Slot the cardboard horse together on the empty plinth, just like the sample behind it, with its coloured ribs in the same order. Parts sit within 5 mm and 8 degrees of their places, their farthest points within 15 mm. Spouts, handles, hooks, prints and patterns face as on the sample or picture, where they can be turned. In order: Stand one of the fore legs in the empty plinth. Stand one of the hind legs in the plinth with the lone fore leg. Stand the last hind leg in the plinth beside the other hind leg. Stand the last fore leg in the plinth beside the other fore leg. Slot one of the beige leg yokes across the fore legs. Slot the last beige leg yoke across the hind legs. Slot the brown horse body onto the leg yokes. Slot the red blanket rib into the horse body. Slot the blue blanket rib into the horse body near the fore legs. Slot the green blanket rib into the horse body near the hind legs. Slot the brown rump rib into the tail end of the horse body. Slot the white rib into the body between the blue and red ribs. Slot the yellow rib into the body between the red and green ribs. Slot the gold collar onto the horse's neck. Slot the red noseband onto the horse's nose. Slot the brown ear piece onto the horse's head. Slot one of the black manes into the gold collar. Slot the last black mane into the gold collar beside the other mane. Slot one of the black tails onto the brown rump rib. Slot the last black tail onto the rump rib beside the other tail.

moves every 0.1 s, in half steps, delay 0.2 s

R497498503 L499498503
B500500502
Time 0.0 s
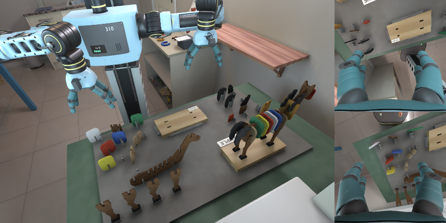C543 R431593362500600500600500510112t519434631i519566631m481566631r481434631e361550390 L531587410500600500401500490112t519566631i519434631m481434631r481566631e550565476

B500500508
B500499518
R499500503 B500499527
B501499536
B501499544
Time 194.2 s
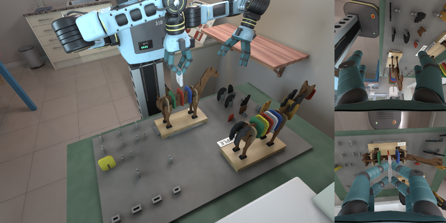C543 R508583393506600503592493538000t519492629i519507631m481506630r481492630e428542382 L570598439464591478553500415112t519566631i519434631m481434631r481566631e588565526

R501520502499498498500
hold
R498502501
hold
hold
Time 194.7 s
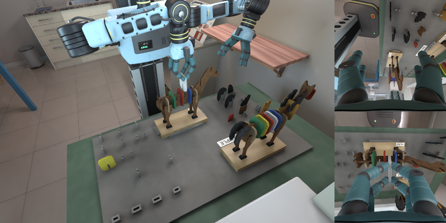C543 R510589393507600503591492541000t519492629i519507631m481506630r481492630e431546381 L570598439464591478553500415112t519566631i519434631m481434631r481566631e588565526

hold
hold
R496498501
R494498500
hold
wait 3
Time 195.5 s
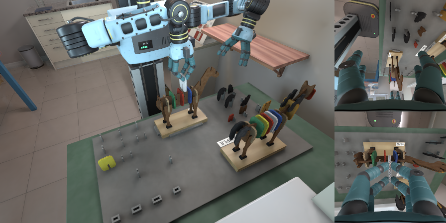C543 R510589393507600503591492541000t519492629i519507631m481506630r481492630e431546381 L570598439464591478553500415112t519566631i519434631m481434631r481566631e588565526

R501504504
R504506507499498503500
R504506507
hold
hold
hold
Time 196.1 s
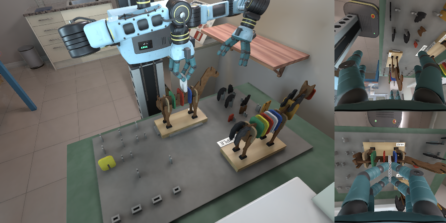C543 R511589393506600503590493542000t519492629i519507631m481506630r481492630e432546381 L570598439464591478553500415112t519566631i519434631m481434631r481566631e588565526

hold
R499502503498500501500t499526483m500460463
R503504503497500505500
R505508503
R503510503
R501514502
R496514501
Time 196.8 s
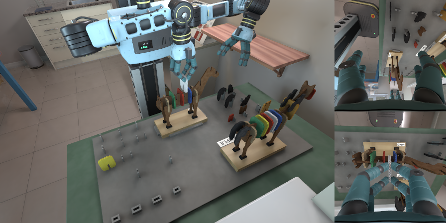C543 R511590394504600502590495542000t518492630i519507630m481506630r481492630e434546382 L570598439464591478553500415112t519566631i519434631m481434631r481566631e588565526

R496514501
R496514501
R498514501
R498516501
R498516501
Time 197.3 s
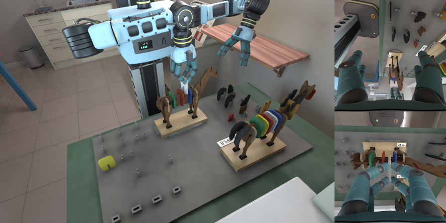C543 R512593394504600502591496542000t518492630i519507630m481506630r481492630e434547382 L570598439464591478553500415112t519566631i519434631m481434631r481566631e588565526

R496518501
R496518501
R496518501
R498518501
R498516501e500500500
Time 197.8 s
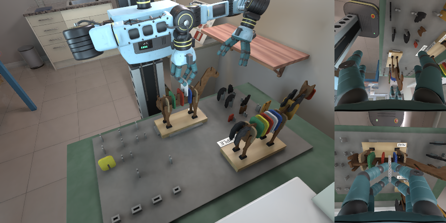C543 R512595394504600502591496542000t518492630i519507630m481506630r481492630e434548381 L570598439464591478553500415112t519566631i519434631m481434631r481566631e588565526

R498516501
R496516501
R496518501
R496518501
R498518501
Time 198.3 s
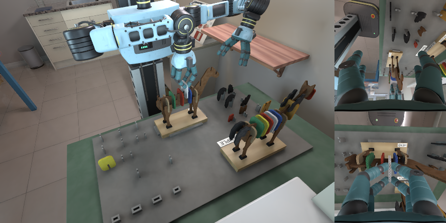C543 R512598394504600502591496542000t518492630i519507630m481506630r481492630e434549381 L570598439464591478553500415112t519566631i519434631m481434631r481566631e588565526

R498518501
R498518501
hold
Rt500528481i500460464m500460464
hold
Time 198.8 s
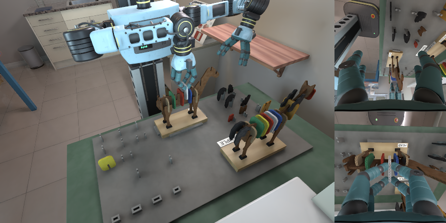C543 R512600394504600502591496542000t518492630i519506630m481506630r481492630e434549381 L570597439464591478553500415112t519566631i519434631m481434631r481566631e588565526

hold
hold
R496498501
hold
hold
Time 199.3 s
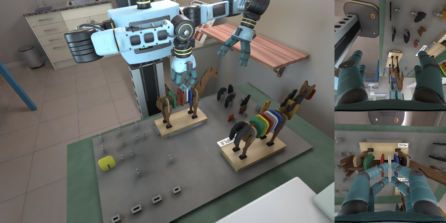C543 R512602394503600502591496542000t518492629i519507630m481506630r481492630e434550381 L570598439464591478553500415112t519566631i519434631m481434631r481566631e588565526

hold
Rt500519489i500470479m500470479r500530480
R496500501t500505498i500492497m500492497r500508497
R496502501t500498500i500502500m500502500r500498500
Rt500497500i500503500m500503500r500496500
Rt500497500i500503500m500503500
hold
Ri500501500m500501500
Rt500499500i500503500m500504500r500499500
